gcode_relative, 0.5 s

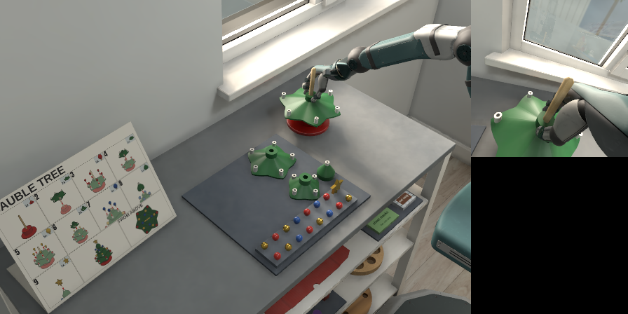R 699 -2 115, 17 30 -94, 89 -46 1, 27, tips 15 25 124, 24 67 125, 7 68 125. Camera -146 1190 1195, 52 -52 -68, -71 -71 0

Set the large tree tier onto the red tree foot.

G91 G1 X0.4 Y0.9 Z-9.0 A0.0 B0.0 C0.0 S12.7
M100 (thumb) -0.6 -5.2 2.0
M100 (index) 0.5 2.9 1.4
M100 (middle) 0.0 2.5 1.0
